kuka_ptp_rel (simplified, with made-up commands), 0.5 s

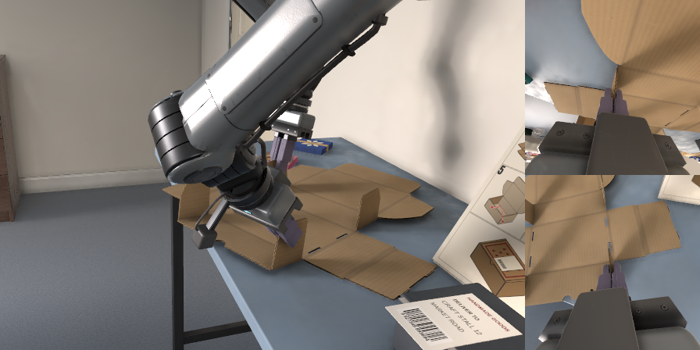R joints -10 23 -94 74 66 -28 46, 139 -119 58, 67 2 -74, 3 -100 0, 6. L joints 36 7 -68 37 -65 -33 106, 358 112 55, -28 -1 -96, 3 -100 0, 7. Torso joints 700. Base. Camera -364 -551 382, 67 66 -33, 71 -70 5

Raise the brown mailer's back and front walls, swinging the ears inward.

R: PTP_REL {A1 3.46, A2 8.03, A3 10.86, A4 17.80, A5 -26.75, A6 -21.19, A7 4.51}
R: GRIP(0.4)
L: PTP_REL {A1 -5.64, A2 9.94, A3 -2.57, A4 22.74, A5 7.85, A6 -7.96, A7 6.21}
L: GRIP(0.4)
